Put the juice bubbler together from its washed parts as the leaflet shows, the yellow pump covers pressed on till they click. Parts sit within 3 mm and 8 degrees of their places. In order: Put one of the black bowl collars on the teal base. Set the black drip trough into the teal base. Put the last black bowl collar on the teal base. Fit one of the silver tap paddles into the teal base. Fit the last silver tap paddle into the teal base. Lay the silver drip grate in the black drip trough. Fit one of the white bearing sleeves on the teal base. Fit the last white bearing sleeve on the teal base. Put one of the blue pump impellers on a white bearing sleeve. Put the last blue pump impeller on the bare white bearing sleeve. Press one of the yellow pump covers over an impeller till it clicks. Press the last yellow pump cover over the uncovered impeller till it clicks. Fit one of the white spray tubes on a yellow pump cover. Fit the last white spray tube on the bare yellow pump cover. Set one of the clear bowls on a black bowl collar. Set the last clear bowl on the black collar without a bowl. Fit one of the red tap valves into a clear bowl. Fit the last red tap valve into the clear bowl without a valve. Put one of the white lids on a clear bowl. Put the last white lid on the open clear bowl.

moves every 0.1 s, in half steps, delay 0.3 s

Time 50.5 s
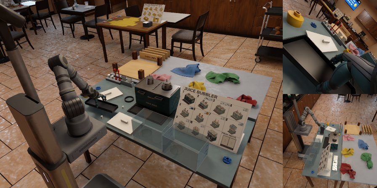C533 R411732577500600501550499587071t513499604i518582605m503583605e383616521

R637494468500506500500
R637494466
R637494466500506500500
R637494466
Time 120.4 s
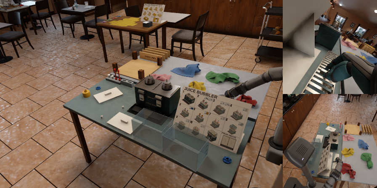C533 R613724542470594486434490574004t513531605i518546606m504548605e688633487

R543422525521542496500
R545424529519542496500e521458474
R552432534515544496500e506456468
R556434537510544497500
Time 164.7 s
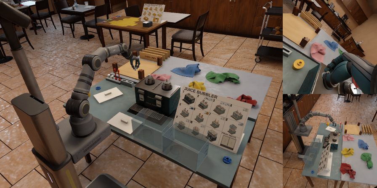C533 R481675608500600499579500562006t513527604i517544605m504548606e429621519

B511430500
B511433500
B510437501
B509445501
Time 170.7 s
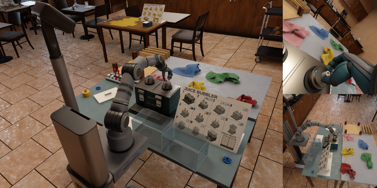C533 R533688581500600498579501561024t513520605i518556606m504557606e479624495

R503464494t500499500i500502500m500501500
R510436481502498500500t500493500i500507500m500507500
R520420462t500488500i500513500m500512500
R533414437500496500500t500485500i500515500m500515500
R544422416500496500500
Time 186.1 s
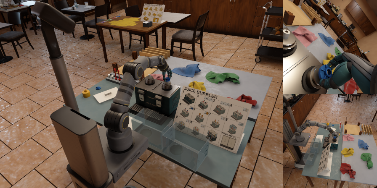C533 R534687580504600499560498580039t513511604i518563606m504563606e481621491

R496500504
R493500505
R494500501
hold
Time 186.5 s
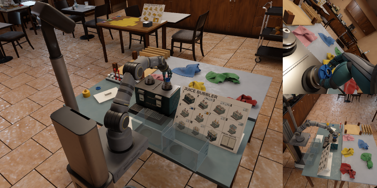C533 R534687580504600499560498580039t513511604i518563606m504562606e481622492

R501500494t503506500m500498499
R505500493
R507500495
hold
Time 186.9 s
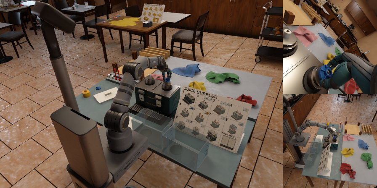C533 R533687581504600499560498580039t511511604i517563606m503563606e481621492

R502502502
R498502502
R498506502t499506499
R500510500
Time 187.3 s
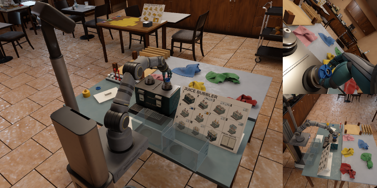C533 R534687580504600499560498580039t514512604i517563606m503562605e481621491

R502514498
R502514498t500504500i500498500
Rt500501500i500499500m500499500
Rt500499500i500501500m500501500
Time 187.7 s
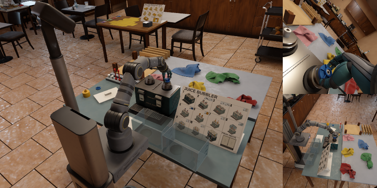C533 R533689580504600499560498580039t513512604i517563606m503563605e481622492

Rt500499500i500501500m500502500
Rt500498500i500502500m500502500
Rt501497500i500503500m500503500
Rt500495500i500507500m500507500
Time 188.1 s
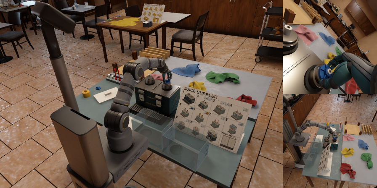C533 R534690580504600499560498580042t513510604i518565606m503564605e481622492

Ri500507500m500508500
Rt500498500
hold
hold
hold
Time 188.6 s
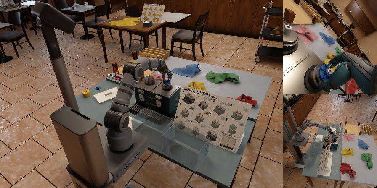C533 R534690580504600499560498580053t513506604i518572606m503572605e481622492

R500486500
R500472500
R500452500
R502442498
R502442498
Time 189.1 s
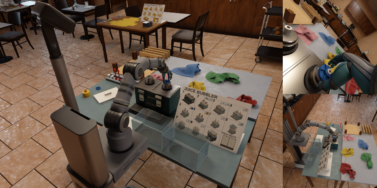C533 R533689580504600499560498580054t513506604i518572606m503573605e481622492

R500452498
R500464500
R500474500
R502484500
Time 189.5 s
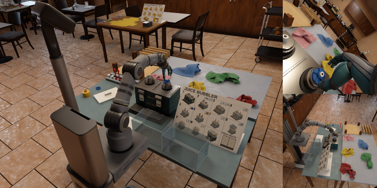C533 R534680580504600499560498580054t513506604i518572606m503573605e481620490

R502488500
hold
R500496498
hold
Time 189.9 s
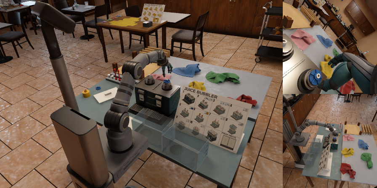C533 R534676580504600499560498580054t513506604i518572606m503573605e481620490

hold
hold
hold
B500505500
B501515500
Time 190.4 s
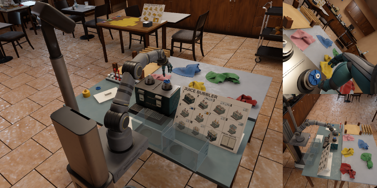C533 R533676580504600499560498580054t513506604i518572606m503573605e481619490

B502527500
B503539500
B503549501
B504557501
B504563501
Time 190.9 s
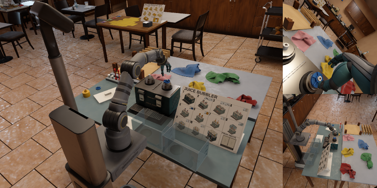C533 R528676585504600500560498580054t513506604i518572606m503573605e473619496

B505568500
B505572500
B505573500
B505572501
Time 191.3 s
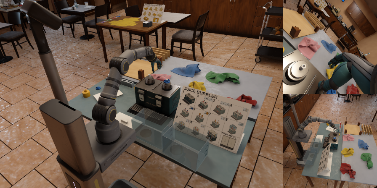C533 R510676600504600499560498580054t513506604i518572606m503573605e455619512

B505568501
B504564501
B504557500
B503549500
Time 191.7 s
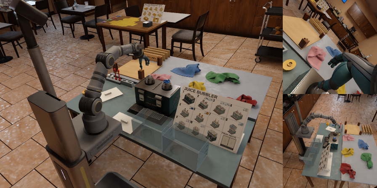C533 R488676620504600499560498580054t513506604i518572606m503573605e433619531

B503538500
B502528500
B501516500
hold
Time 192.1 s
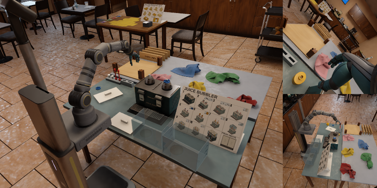C533 R472676635505600499560498580054t513506604i518572606m503573605e418619545

hold
hold
hold
hold
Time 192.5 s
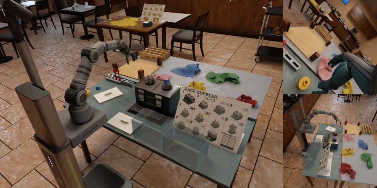C533 R467676638504600499560498580054t513506604i518572606m503573605e415619547

hold
hold
R490508503
R473518507
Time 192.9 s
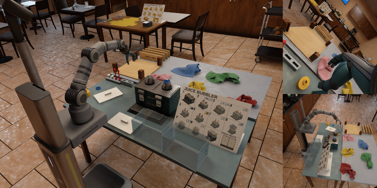C533 R467676638504600499560498580054t513506604i518572606m503573605e415619547

R450536512
R431548518
R415560522500500502500
R404568527
R400572527
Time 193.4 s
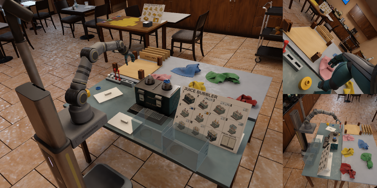C533 R462679639504600499560498580054t513506604i518572606m503573605e412619548

R398574528
R398574526502500502500
R398572526
R398574528
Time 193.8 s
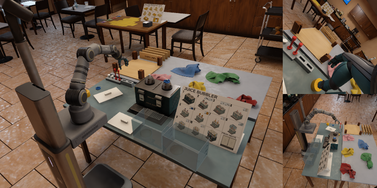C533 R446691644504600499560499580054t513506604i518572606m503573605e404621552

R398574528500500502500
R398574528
R400572527
R398572526
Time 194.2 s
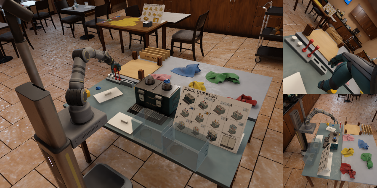C533 R428704649503600500560498580054t513506604i518572606m503573605e394626558

R398572528502500502500
R398574528
R400574527
R406572525502500502500
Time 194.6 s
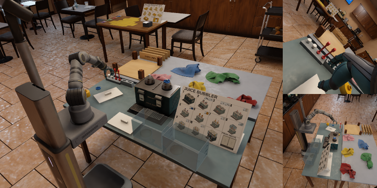C533 R411716654502600499560499580054t513506604i518572606m503573605e385635563

R415568522
R433558518
R448546512
R467532508
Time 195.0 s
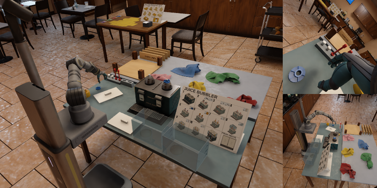C533 R394729658501600500560500580054t513506604i518572606m503573605e377648566

R477522505500500502500
R487514505
R494510501
R498504502
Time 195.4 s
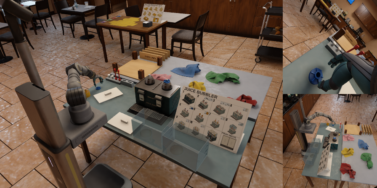C533 R385737661501600500560499580054t513506604i518572606m503573605e375656568

R500502500
hold
hold
hold
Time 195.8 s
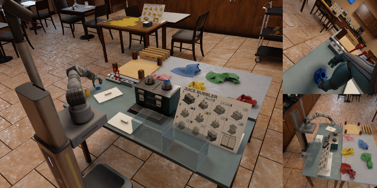C533 R383739661500600500561500580054t513506604i518572606m503573605e375658568

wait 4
R500512496
R501526494
R501534494
R502530496
R502522498
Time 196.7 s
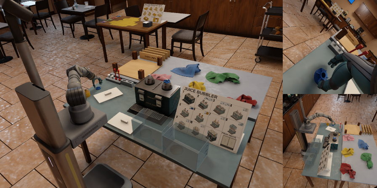C533 R383740661500600500561500580054t513506604i518572606m503573605e375659568

R502514500
R500508500
hold
hold
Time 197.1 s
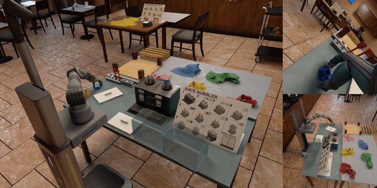C533 R383745661500600500560500580054t513506604i518572606m503573605e375662568

Rt499504500i500499499m500497500
R502500498t499506500i500497500m500495500
Rt500506500i500496500
Rt500505500i500495500m500495500
Rt500504500i500495500m500495500
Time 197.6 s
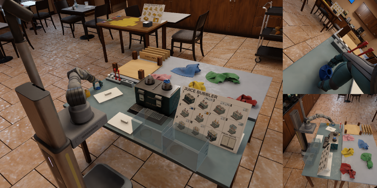C533 R383746661500600500561500580052t513507604i518572605m503572605e375663568

Rt500504500i500495500m500495500
Rt500504500i500495500m500495500
Rt500499500i500499500m501500500
Rt500504500i500497500m500499500
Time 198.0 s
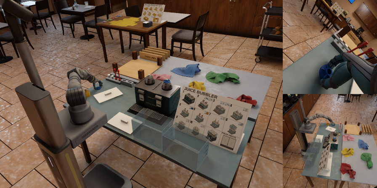C533 R383746661500600500560500580042t513513604i518567605m503567605e375663568

Rt500506500
hold
Rt500506499i500496499m500497499
Ri500495499
hold
Ri500496500
hold
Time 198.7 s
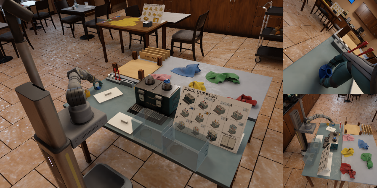C533 R383746661500600500561500580039t513513604i518566605m503565605e375663568

R502496498
R504482496
R511464493
R530438485
R551422476
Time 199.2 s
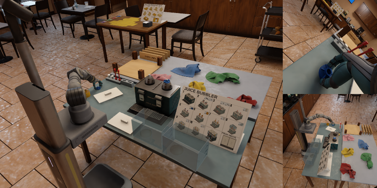C533 R383746660500600500561500580039t513513604i518565605m503565605e375662568

R575412464
R590414456
R603420447
R609430444
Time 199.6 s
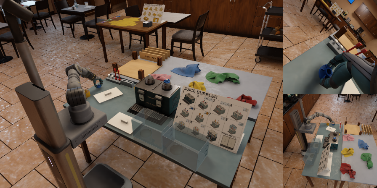C533 R388736658500600500560500580039t512513604i518565605m503565605e376648566

R613436443
R613440443
R615442443
R615442443
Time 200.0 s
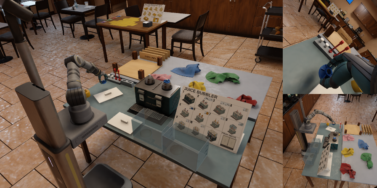C533 R405723650500600500560500580039t512513604i518565605m503565605e383632561

R615444443
R616444441
R616444441
R617442443
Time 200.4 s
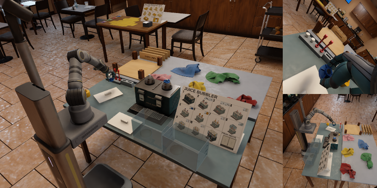C533 R425713640500600500560500580039t512513604i518565605m503565605e393621554

R615442443
R615442443
R616444441t501506499m500498500
R616444441
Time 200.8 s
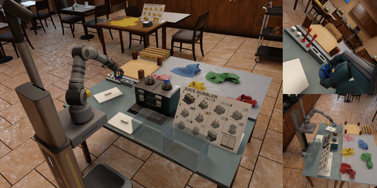C533 R445703630500600500561500580039t512513604i518565605m503565605e405615546

R615444443
R615444443
R615444443
R617446443
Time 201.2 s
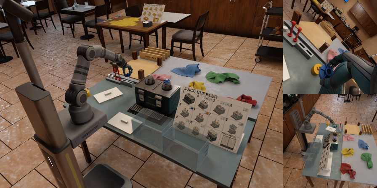C533 R464694621500600500561500580039t513513604i518565606m503565605e416612537

R615450443
R609456446
R592472452
R575486462502500500500
